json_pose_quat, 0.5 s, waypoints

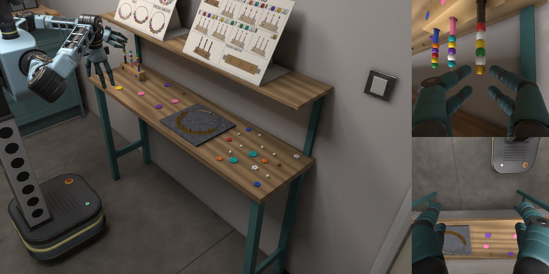R 251 -350 1071, 0 0 -100, 0 100 0, 112, tips 19 -66 131, 19 66 131, -19 66 131, -19 -66 131. L 650 164 975, 72 -51 -47, 58 82 -1, 26, tips 18 21 131, 19 -21 131, -19 -20 131, -19 20 131. Base. Camera -286 -1594 1706, 54 61 -58, 75 -66 1
{"right": {"position": [0.251, -0.350, 1.071], "rotation": [0.001, -0.001, -1.000, -0.002], "gripper": 0.112, "thumb": [0.019, -0.066, 0.131], "index": [0.019, 0.066, 0.131], "middle": [-0.019, 0.066, 0.131], "ring": [-0.019, -0.066, 0.131]}, "left": {"position": [0.650, 0.164, 0.975], "rotation": [0.492, 0.258, 0.816, -0.159], "gripper": 0.026, "thumb": [0.018, 0.021, 0.131], "index": [0.019, -0.021, 0.131], "middle": [-0.019, -0.020, 0.131], "ring": [-0.019, 0.020, 0.131]}, "base": [0.000, 0.000, 0.000]}

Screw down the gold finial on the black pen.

{"right": {"rotation": [0.000, 0.000, -1.000, 0.001]}, "left": {"position": [0.649, 0.166, 0.974], "rotation": [0.515, 0.022, 0.857, -0.013], "gripper": 0.022, "thumb": [0.018, 0.018, 0.131], "index": [0.019, -0.018, 0.131], "middle": [-0.019, -0.019, 0.131], "ring": [-0.019, 0.019, 0.131]}}
